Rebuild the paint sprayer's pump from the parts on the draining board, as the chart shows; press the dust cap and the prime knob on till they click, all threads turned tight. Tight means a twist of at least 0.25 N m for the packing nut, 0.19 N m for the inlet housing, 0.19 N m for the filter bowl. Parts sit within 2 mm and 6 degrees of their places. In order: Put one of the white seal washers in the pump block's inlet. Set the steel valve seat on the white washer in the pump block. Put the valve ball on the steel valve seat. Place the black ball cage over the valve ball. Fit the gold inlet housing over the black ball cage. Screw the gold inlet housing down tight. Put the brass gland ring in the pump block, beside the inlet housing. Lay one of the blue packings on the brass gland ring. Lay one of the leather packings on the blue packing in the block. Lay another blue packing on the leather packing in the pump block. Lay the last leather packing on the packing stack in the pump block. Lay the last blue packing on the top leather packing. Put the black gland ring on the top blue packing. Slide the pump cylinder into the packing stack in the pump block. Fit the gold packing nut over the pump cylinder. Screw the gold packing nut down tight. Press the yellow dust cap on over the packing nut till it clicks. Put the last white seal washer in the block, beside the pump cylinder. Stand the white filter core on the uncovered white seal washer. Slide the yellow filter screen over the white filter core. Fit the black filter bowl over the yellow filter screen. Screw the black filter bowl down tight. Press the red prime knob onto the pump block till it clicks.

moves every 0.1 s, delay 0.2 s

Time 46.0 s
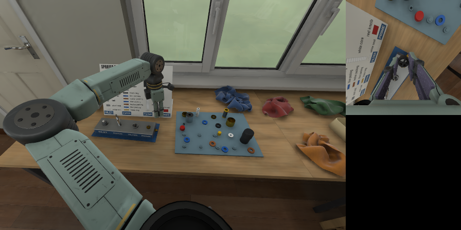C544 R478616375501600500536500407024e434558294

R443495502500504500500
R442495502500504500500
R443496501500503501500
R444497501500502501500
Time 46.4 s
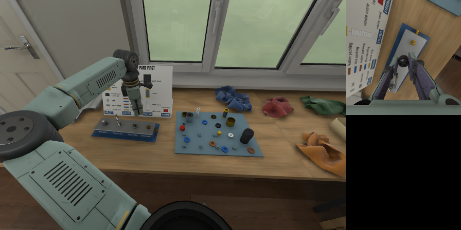C544 R454613375501600500530500405024e430559287

R442499501
R443503502500501501500
R445508502
R451520502
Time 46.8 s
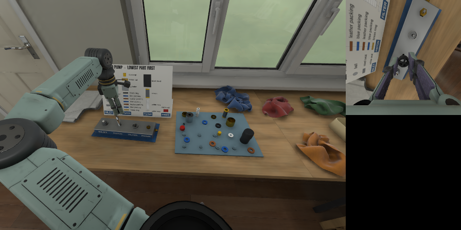C544 R430612375501600500528499404024e429561286

R461530501
R476531501501500501500
R490524501
R498513501
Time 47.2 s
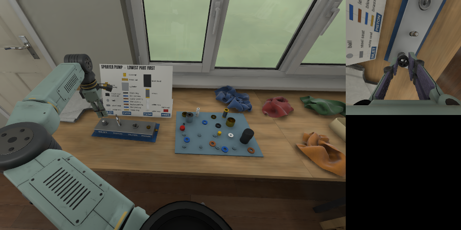C544 R411621376500600499527499404024e428567287

hold
R501501500
hold
hold
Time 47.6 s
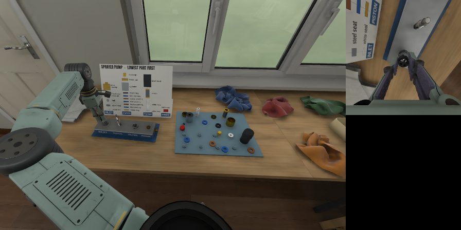C544 R410626376500600500527500404024e428569287

hold
R501502500
R501505500
R501509500
R500510500
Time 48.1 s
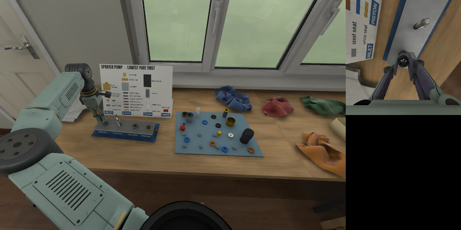C544 R411627376500600500527500404024e427569287

R500510500
R500508500
R500505500
hold
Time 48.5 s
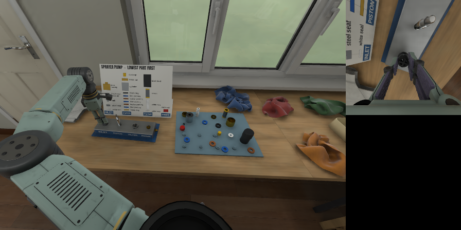C544 R411631376500600500527500404024e427571287

hold
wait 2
R500500500500500500510
hold
hold
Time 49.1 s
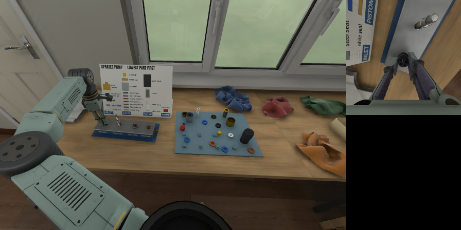C544 R411631376500600500527500404025e427571287

hold
R500495500
R500487500
R502474500
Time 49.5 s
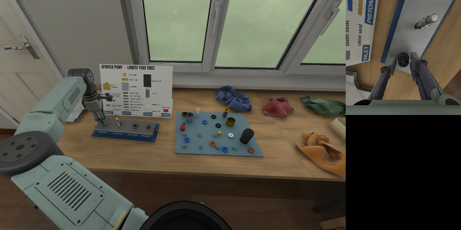C544 R411631376500600500527500404034e427571287

R505462500
R516459501
R532467502
R546482502499500500523
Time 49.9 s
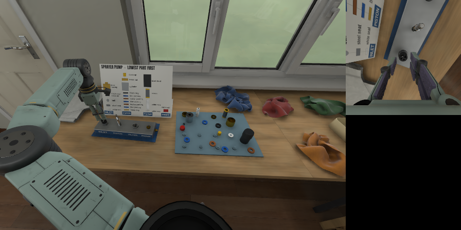C544 R413617376500600501527501404034e428564287

R554492502500499500500
R556498501500498499500
R556500501500497499500
R557501502499496499500
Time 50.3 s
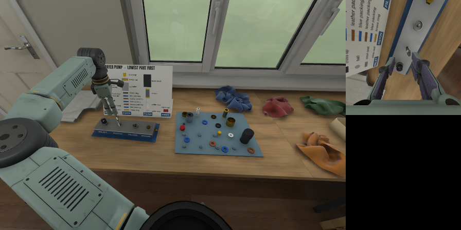C544 R434612377499600501528501404048e429560286

R558502502499494499500
R558503502500492499500
R557503502500491500500
R556503502500489500500
